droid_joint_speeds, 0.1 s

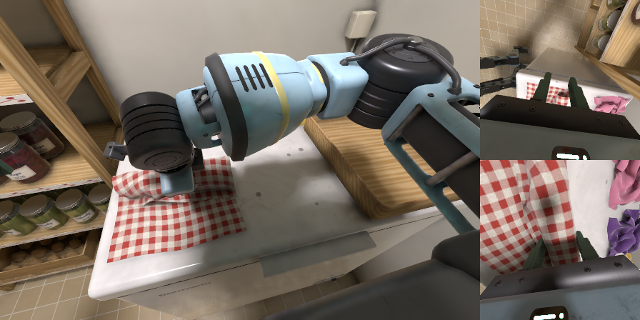R joints 129 10 -94 106 72 -88 9, 494 25 52, 41 -1 -91, 91 -5 41, 57. L joints 150 56 -103 107 -72 97 -42, 482 297 152, 0 1 -100, 100 -4 0, 34. Torso joints 343. Base. Camera 212 -21 391, 65 -18 -74, -26 -96 0

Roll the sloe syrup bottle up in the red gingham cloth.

[0.07, -0.07, -0.23, 0.29, -0.60, -0.09, 0.41, 0.57, 0.00, 0.00, 0.00, 0.00, 0.00, 0.00, 0.00, 0.69, 0.000, 0.000, 0.000, 0.00]
